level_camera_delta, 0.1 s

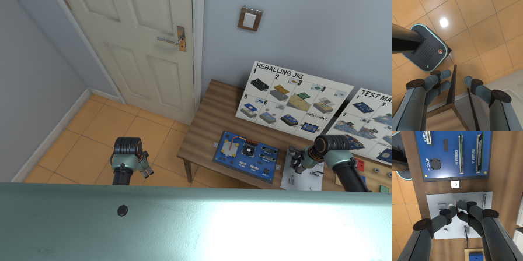R 431 781 212, 0 100 0, 37 0 93, 0, tips 0 -8 145, 12 7 146, -12 7 146. L -225 790 199, -3 100 -3, -62 1 78, 24, tips 0 21 145, 12 -20 147, -12 -20 146. Base. Camera 872, 0 90 44, 100 0 0

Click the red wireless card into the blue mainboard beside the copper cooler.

R452491506502500499500t500510495i500492497m500493497 L499500500500500500501t500500500i500500500m500500500 B500500500
